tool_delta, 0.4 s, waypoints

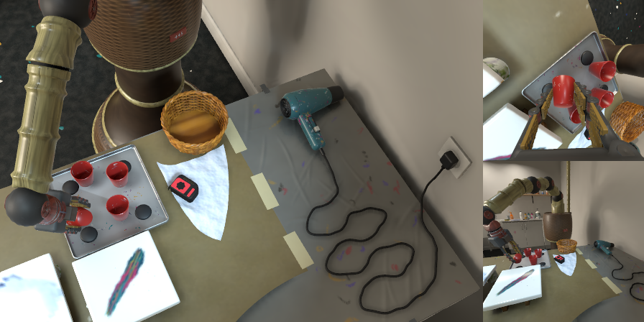R -340 1288 564, 12 93 34, 12 -35 93, 47. Base. Camera 1370, 5 87 49, 100 -5 0

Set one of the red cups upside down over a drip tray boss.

R493489505530434501496 B500500500
